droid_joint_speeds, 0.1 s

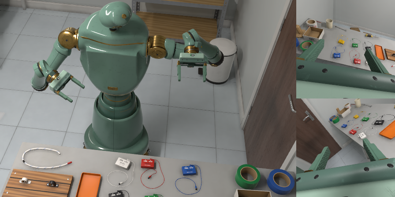R joints 36 31 1 136 -124 94 -28, 446 -127 275, 37 88 -30, 87 -45 -22, 84. L joints 1 80 65 137 -137 104 7, 426 414 428, 91 8 -40, 8 -100 -3, 103. Torso joints 237. Camera 1660 274 1533, -70 -3 -71, -10 99 5

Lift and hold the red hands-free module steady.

[0.53, -0.50, -0.61, -0.46, -0.54, 0.20, 0.77, 0.37, -0.36, 0.83, -0.60, -0.38, 0.27, -0.64, 0.81, 0.10, 0.001]
